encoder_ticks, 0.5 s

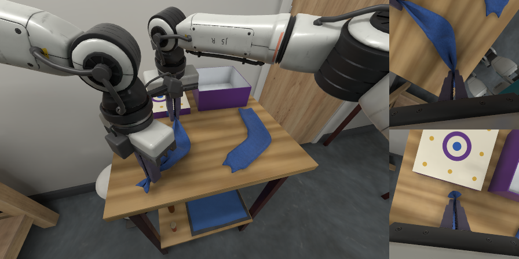R joints 106 -1 -98 64 -81 81 -136, 547 66 48, 20 7 -98, 35 -94 0, 6. L joints 129 29 -114 122 -62 72 -134, 336 95 45, 0 0 -100, -57 -82 0, 6. Torso joints 194. Base. Head 0 44. Camera 152 0 367, 72 0 -69, 0 -100 0
3250,2033,928,2778,1130,2964,506,6,3517,2381,755,3433,1347,2863,519,6,194,0,0,2048,2046,2548

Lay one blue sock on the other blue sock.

3261,2030,936,2768,1137,2977,500,5,3536,2382,759,3425,1371,2874,506,6,194,0,0,2048,2046,2548
